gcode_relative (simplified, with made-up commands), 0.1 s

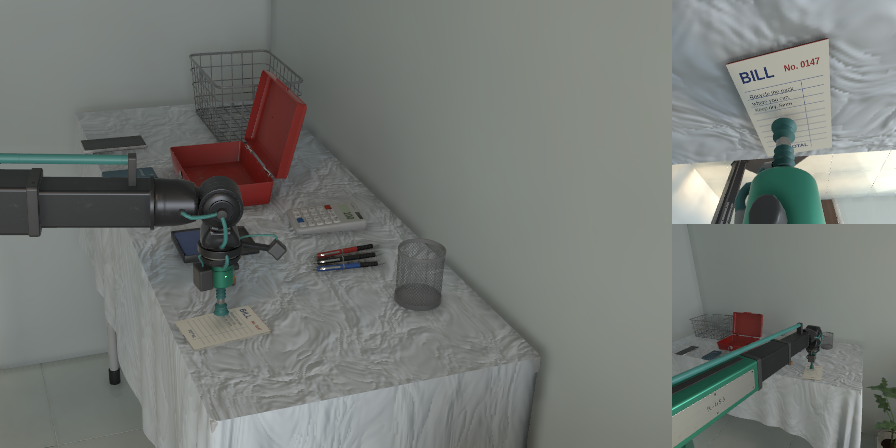R 686 423 27, 0 0 -100, 80 -61 0, 40. Camera 1355 -732 815, -35 84 -43, 92 40 4

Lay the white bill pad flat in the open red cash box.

G4 P0
